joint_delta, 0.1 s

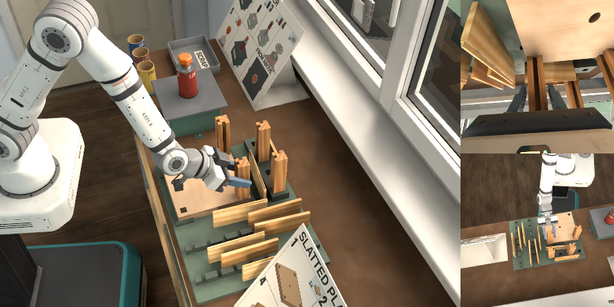R joints 16 31 128 -44 -35 19, 621 -64 110, 76 20 -61, -25 97 0, 44. Torso joints 465. Camera 553 -933 1138, 3 68 -73, 100 -6 -2

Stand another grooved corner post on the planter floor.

R500478501479514525500
